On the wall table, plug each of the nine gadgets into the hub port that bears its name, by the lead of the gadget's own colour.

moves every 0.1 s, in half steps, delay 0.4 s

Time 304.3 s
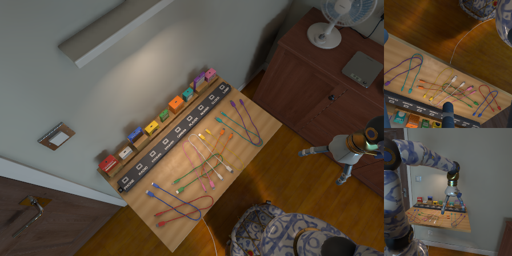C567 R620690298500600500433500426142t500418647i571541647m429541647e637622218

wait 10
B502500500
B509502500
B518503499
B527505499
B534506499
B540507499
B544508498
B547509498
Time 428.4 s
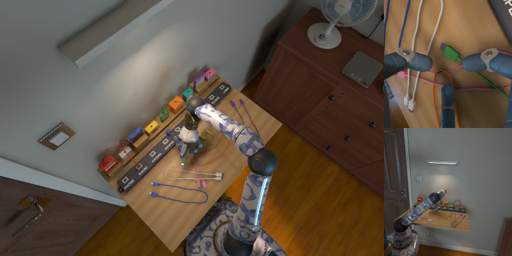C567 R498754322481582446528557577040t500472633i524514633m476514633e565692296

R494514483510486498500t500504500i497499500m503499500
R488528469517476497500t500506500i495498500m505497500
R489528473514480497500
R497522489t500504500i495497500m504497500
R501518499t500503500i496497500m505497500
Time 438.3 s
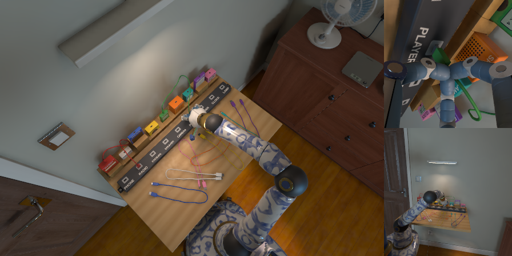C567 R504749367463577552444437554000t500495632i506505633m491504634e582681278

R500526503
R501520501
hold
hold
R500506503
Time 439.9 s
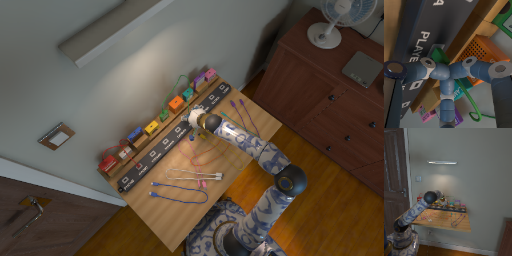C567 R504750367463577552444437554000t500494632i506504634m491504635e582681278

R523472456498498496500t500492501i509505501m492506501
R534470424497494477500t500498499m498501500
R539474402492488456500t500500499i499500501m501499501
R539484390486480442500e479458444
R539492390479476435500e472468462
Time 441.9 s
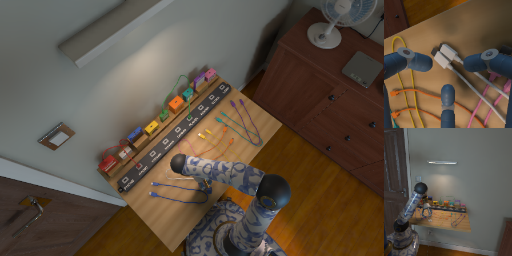C567 R531758295557582498418557505040t500472633i524514633m476514633e561669269

R510506490483488515500
R517512483471480525500
R514520486478486517500
R506526494490494507500
R499518510
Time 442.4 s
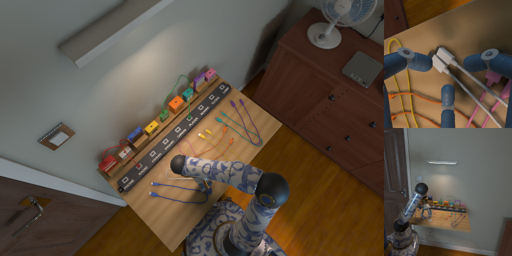C567 R531759294554584495416554499040t500472633i524514633m476514633e564669269

R499506521
R499502530
R498500531e501514523
R498498528
R499494521m496502502
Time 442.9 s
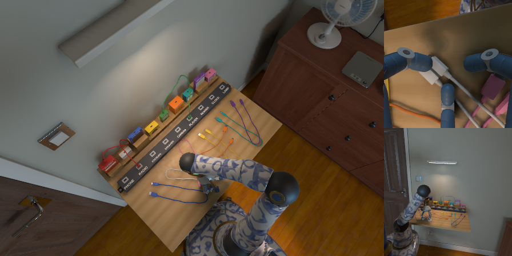C567 R533763294547588490412546488038t500472633i524514633m478513632e570672271

R500480506m496503502
R498470487504500498500
R488478472517500497500m500501500
R478494465527500495500m501499500
R482500475521500495500m501499499
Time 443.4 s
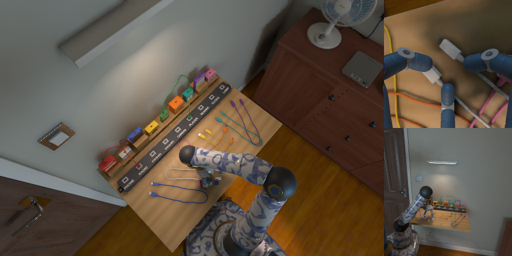C567 R533761299547588490412546488040t500472633i524514633m475514633e570673274

R493500490
hold
hold
R518504501500498492500t500503500i497498500m502499500
R534512502502496483500t500505500i495497500m504497500
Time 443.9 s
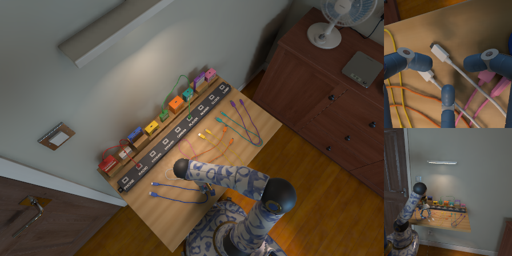C567 R529759294550587503414550495040t500472633i524514633m475514633e565667265

R527516501503498486500t500505500
R511516500t500504500i495497500m504497500
R503516500t500503500i495497500m504498500
R500516500t500503500i495497500m504498500
R497514500t500503500i495497500m504498500
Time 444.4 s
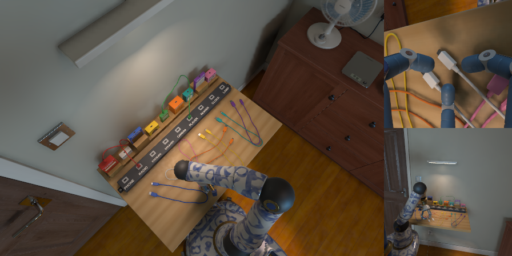C567 R534761294557582504418557494032t500476633i520512633m478512633e563667266

R497514500t500504500i495497500m504498500
R497510500t500504500i495497500m504498500
R497510500t500504500i495499500m505499501
R499510499t500504500i494499500
R499510499499500499500t500505499i494500500m506501500
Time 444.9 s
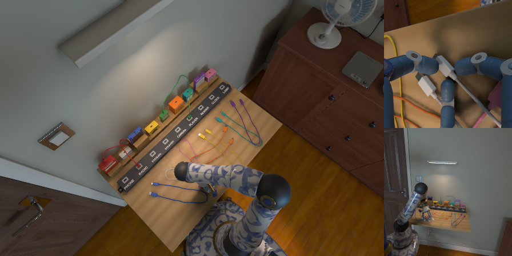C567 R534764294557582504418557494020t500481633i514507633m483508632e562668268

R500510500t500505499i494501500m507501500
R500510500t500502500i494501500
R500510500t500500499i499503500m506502501
Rt500499500m506501500
Rt500504498i493501496m506501497
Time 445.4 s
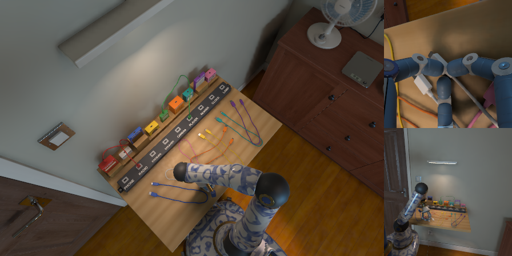C567 R533765294557582505418557494009t500486633i510501633m487502632e562669269

hold
R503500500m505503497e506504506
R503488500t500503499
R503474500i494500498m507501497
R499462499t500502499i493498496m507499496
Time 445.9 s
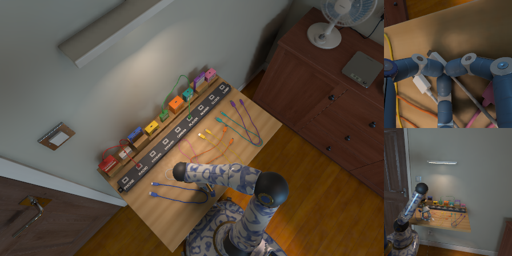C567 R533765294557582505418557494006t500486632i509500632m489501632e561669270

R500456500
R500458500t500503499i492497495m508498495
R501472499t500503499i491496494m509497495
Rt500503499i490496494m510497494
Rt500504498i489496492m511497493
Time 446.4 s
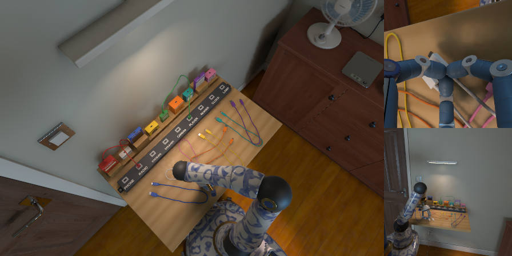C567 R533759294557582504418557494003t500489631i507503632m490503632e563667266

Ri488495492
R499496501t500505498i488495491m512496492
R482480505504500507500t500505497i487494490m513496491
R461462507510498518500t500506496i486494489m514495490e517496480
R432452510519500535500t500506496i485493488m515495489e533498479
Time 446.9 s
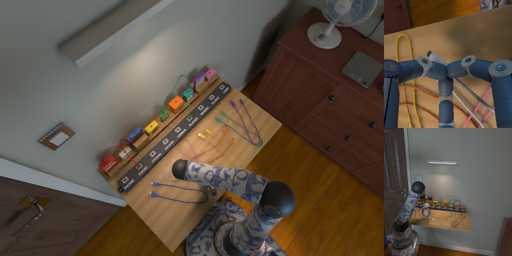C567 R533754294557582504418557494001t500491630i507502633m490503633e563666262

R408452515525502552500
R397460518530504562500t500507495i484492487m516494488
R394466521531508566500t500508495i483492486m516494487
R393470522528512569500m517493486
R393474522526514572500t500509494i482491484m518493485
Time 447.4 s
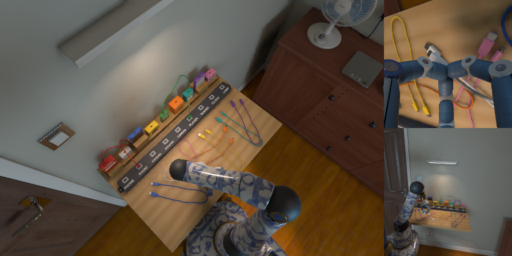C567 R519746297536592515407537500001t500492630i507502633m490502633e569665259

R392478524521518573500i481491484
R390480525517522572500t500510493i480490483m519492484
R386484527513524568500i480490482m520492483e471480470
R385486528507526565500t500511492i479490481m520491482e440468456
R385490531503526561500t500512491i478489480m521491481e405460443
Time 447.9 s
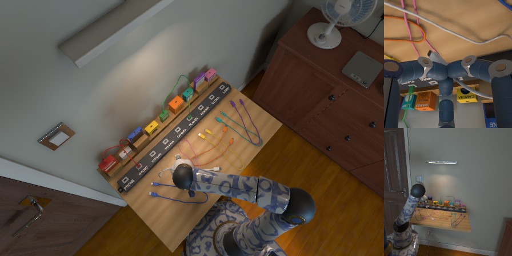C567 R490738303483591538404477514001t500492630i507502633m491502633e578668258

R388492531500526552500i478489479m522491480
R411498523498520537500i477488478m522491479
R437500517498514526500t500513490m523490478
R454496517498510520500i476487477
R452494518499510518500t500514490i476487476m524490477e412504444
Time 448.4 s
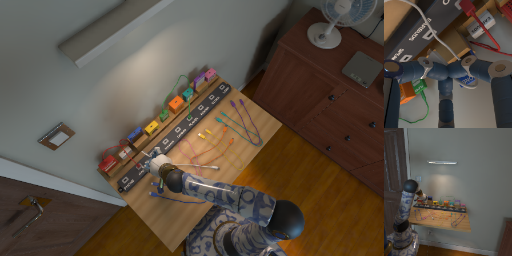C567 R459734312450570552435431531000t500492630i507503633m491502634e558659246

R451498520499510516500e407500453
R441508530499514516500t500513491i477488478m523491479
R426512531496514518500t500515488i475486474m525489475
R431514528496512516500t500516487i474485472m526488473
R450518521i473485471m527488472
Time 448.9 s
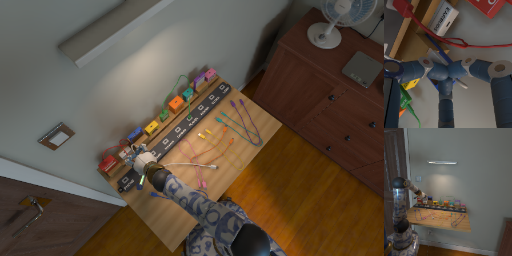C567 R445732316444561556452421538000t500492631i507503634m491502634e535659232

R475512512t500517486i473485470m527488471
R490504504499500501500t500515488i475486474m525489475
Rt500512491i478488479m522491480
hold
hold
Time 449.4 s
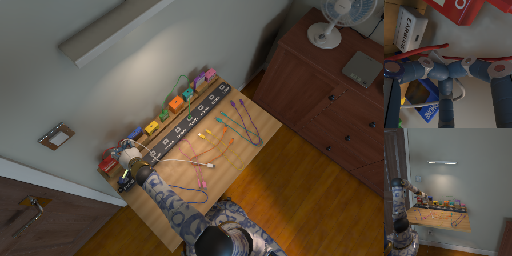C567 R431736322443557559463418543000t500493631i507503634m491502634e519663234

hold
R503508494
R505514489501500501500
R508518486
R507516487
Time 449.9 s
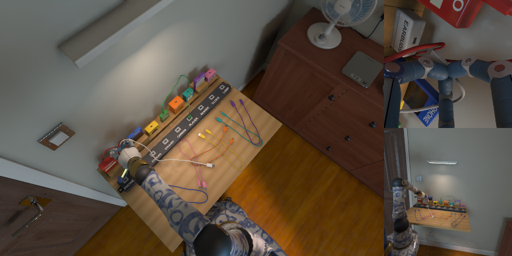C567 R430736322443557559463418544000t500493631i507503634m491502634e518664235

R504510493501500499500
R501504499
hold
hold
R499500504511490497500t500514489i476487475m524490476
